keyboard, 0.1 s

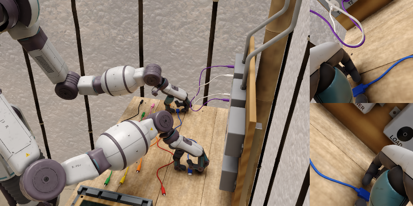R 145 872 905, 4 99 -14, 98 -6 -17, 19, tips 24 29 133, 26 83 135, 9 54 92. L 121 872 1335, 6 99 11, -100 6 -6, 16, tips 24 -32 133, 25 -84 135, 9 -54 92. Base. Camera 872, 0 52 85, 100 0 0

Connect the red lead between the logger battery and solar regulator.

R> r1 x1 index 0 -1 0 L> r1 x1
